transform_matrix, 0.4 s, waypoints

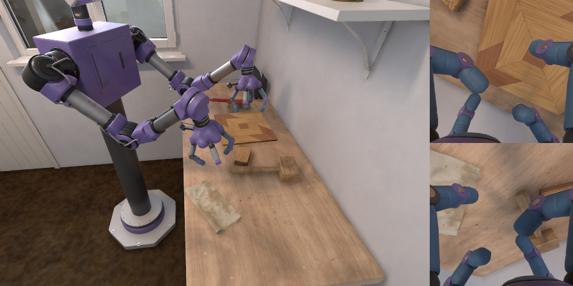R 662 -128 133, 24 14 -96, 76 58 27, 83, tips 0 -56 178, 34 0 132, 0 46 170, -34 0 132. L 699 270 153, 21 -21 -96, -98 -9 -20, 110, tips 0 65 179, 34 0 132, 0 -65 179, -35 0 133. Camera 905 -767 754, -28 73 -63, 93 37 1
right matrix: -0.601 0.764 0.237 0.662 0.799 0.585 0.142 -0.128 -0.030 0.274 -0.961 0.133; gripper: 0.083; thumb: 0.000 -0.056 0.178; index: 0.034 0.000 0.132; middle: 0.000 0.046 0.170; ring: -0.034 0.000 0.132
left matrix: 0.045 -0.977 0.210 0.699 -0.975 -0.089 -0.206 0.270 0.220 -0.195 -0.956 0.153; gripper: 0.110; thumb: 0.000 0.065 0.179; index: 0.034 0.000 0.132; middle: 0.000 -0.065 0.179; ring: -0.035 0.000 0.133

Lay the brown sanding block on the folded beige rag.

right matrix: -0.402 0.910 0.105 0.687 0.907 0.379 0.185 -0.076 0.129 0.169 -0.977 0.127; gripper: 0.089; middle: 0.000 0.052 0.175
left matrix: 0.045 -0.977 0.209 0.698 -0.975 -0.089 -0.202 0.276 0.216 -0.195 -0.957 0.155; thumb: 0.000 0.065 0.178; middle: 0.000 -0.064 0.179; ring: -0.035 0.000 0.132
